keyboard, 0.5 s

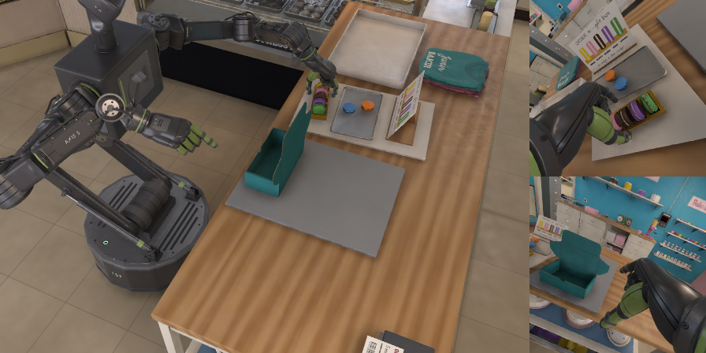R -167 885 896, 44 88 19, 86 -35 -36, 72, tips 15 -12 123, 15 106 124, 6 43 74, -10 40 66, -21 39 60. L 201 1055 1317, 0 100 0, -99 0 17, 44, tips 15 -6 124, 15 -87 125, 6 -43 74, -10 -40 66, -21 -39 59. Base. Camera 1114, 1 75 67, 100 -1 0

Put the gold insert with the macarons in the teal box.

R> x1 L> d1 f26 w1 x1
